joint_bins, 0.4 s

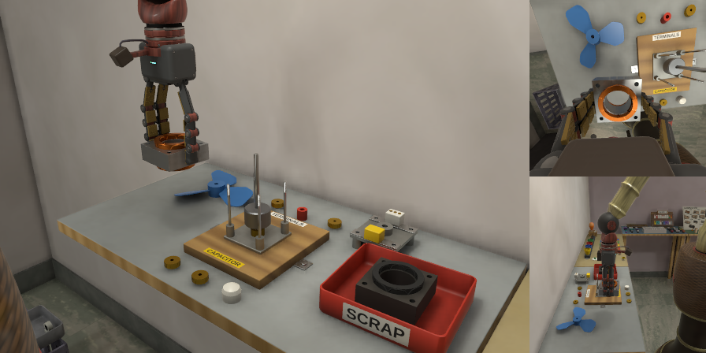R joints -33 19 37 88 0 36 24, 505 310 155, -1 0 -100, 15 -99 0, 83. Torso joints 313. Camera 171 -415 422, 54 75 -38, 80 -59 -1

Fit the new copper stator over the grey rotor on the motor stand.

158 116 121 132 127 142 89 134 128
